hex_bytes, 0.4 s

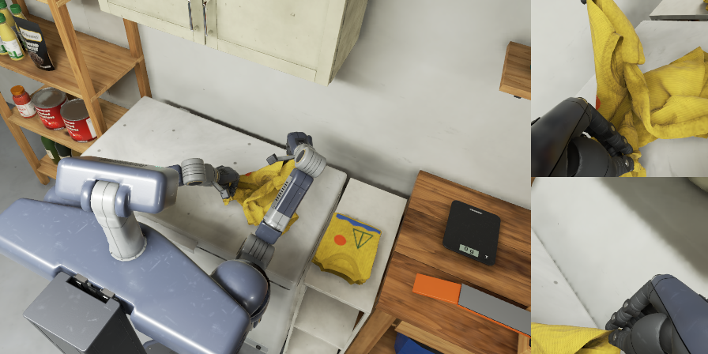R 138 1003 924, -3 94 34, -9 -34 94, 0, tips 13 42 124, 22 51 126, 2 49 125, -13 47 121, -27 49 109. L -59 1127 843, 4 100 3, -69 5 -72, 0, tips 15 -37 126, 21 -51 126, 5 -52 125, -13 -47 122, -28 -49 109. Base. Camera 1211, 4 77 63, 100 -5 0

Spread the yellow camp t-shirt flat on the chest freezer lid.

82A7595977767F5814FFF8008008008008008008008008008008008008008008006DA83F5598F9807833FFF800800800800800800800800800800800800800800800800800800
